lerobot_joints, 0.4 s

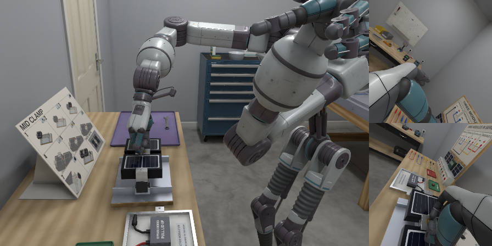R joints 111 34 -110 96 86 -36 12, 738 4 134, -1 1 -100, 60 80 0, 0, tips 24 44 133, 27 72 136, 8 54 81. L joints 71 -4 30 130 -28 -89 57, 636 526 579, 97 7 -24, 7 -100 -1, 119, tips 21 14 152, 30 -130 154, 6 -130 154. Torso joints 528. Base. Camera 941 859 612, -36 -85 -39, -93 38 3
{"right_j1.pos": 111.1, "right_j2.pos": 34.2, "right_j3.pos": -110.1, "right_j4.pos": 96.1, "right_j5.pos": 86.1, "right_j6.pos": -36.1, "right_j7.pos": 11.8, "right_grip.pos": 0, "right_thumb_x.pos": 24.3, "right_thumb_y.pos": 43.7, "right_thumb_z.pos": 132.6, "right_index_x.pos": 26.9, "right_index_y.pos": 71.7, "right_index_z.pos": 135.6, "right_middle_x.pos": 8.5, "right_middle_y.pos": 54.4, "right_middle_z.pos": 81.1, "left_j1.pos": 70.9, "left_j2.pos": -3.6, "left_j3.pos": 29.9, "left_j4.pos": 130.0, "left_j5.pos": -28.3, "left_j6.pos": -88.9, "left_j7.pos": 57.5, "left_grip.pos": 100, "left_thumb_x.pos": 21.5, "left_thumb_y.pos": 13.6, "left_thumb_z.pos": 151.9, "left_index_x.pos": 29.9, "left_index_y.pos": -129.6, "left_index_z.pos": 153.6, "left_middle_x.pos": 5.8, "left_middle_y.pos": -130.1, "left_middle_z.pos": 154.5, "t1.pos": 528.0, "forward.pos": 0.0, "left.pos": 0.0, "turn_left.pos": 0.0}

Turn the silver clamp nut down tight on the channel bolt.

{"right_j1.pos": 112.7, "right_j2.pos": 32.6, "right_j3.pos": -112.0, "right_j4.pos": 102.3, "right_j5.pos": 59.5, "right_j6.pos": -46.9, "right_j7.pos": 59.2, "right_grip.pos": 0, "right_thumb_x.pos": 24.8, "right_thumb_y.pos": 49.0, "right_thumb_z.pos": 130.4, "right_index_x.pos": 28.0, "right_index_y.pos": 65.4, "right_index_z.pos": 132.4, "right_middle_x.pos": 8.5, "right_middle_y.pos": 54.8, "right_middle_z.pos": 80.1, "left_j1.pos": 70.9, "left_j2.pos": -3.6, "left_j3.pos": 29.9, "left_j4.pos": 129.9, "left_j5.pos": -28.3, "left_j6.pos": -88.9, "left_j7.pos": 57.5, "left_grip.pos": 100, "left_thumb_x.pos": 21.3, "left_thumb_y.pos": 13.5, "left_thumb_z.pos": 151.9, "left_index_x.pos": 29.9, "left_index_y.pos": -129.5, "left_index_z.pos": 153.6, "left_middle_x.pos": 5.8, "left_middle_y.pos": -130.0, "left_middle_z.pos": 154.5, "t1.pos": 528.1, "forward.pos": 0.0, "left.pos": -0.2, "turn_left.pos": 0.0}
